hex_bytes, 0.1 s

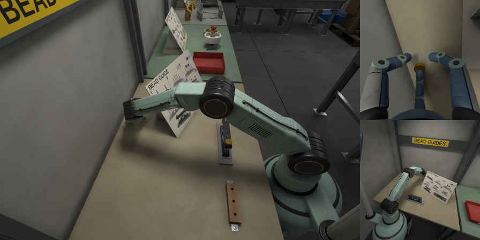R -249 667 690, -23 74 63, 28 67 -69, 40, tips 0 -28 146, 25 14 147, -24 12 146. Base. Camera 703, -1 71 70, 100 1 0

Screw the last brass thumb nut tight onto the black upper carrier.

80087C79A800800800B4A8008008008008008007FF80F803800800800
